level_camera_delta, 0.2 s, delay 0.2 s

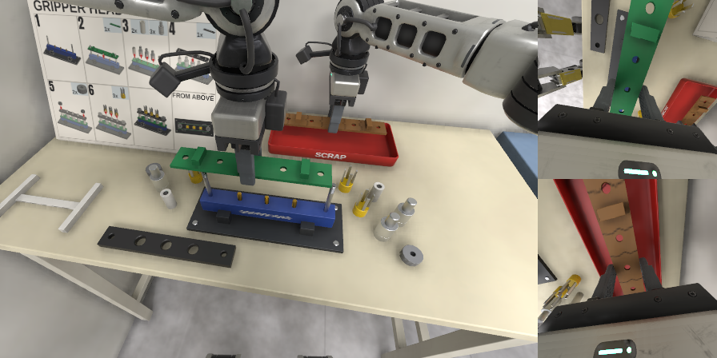R 147 335 467, 0 100 0, 16 0 99, 41. L -26 257 251, 0 100 0, 16 0 99, 41. Base. Head 1 49. Camera 1250, 0 76 65, 100 0 0

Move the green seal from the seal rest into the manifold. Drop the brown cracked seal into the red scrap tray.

R500499500500500500460 L522502496500500499490 B500500500
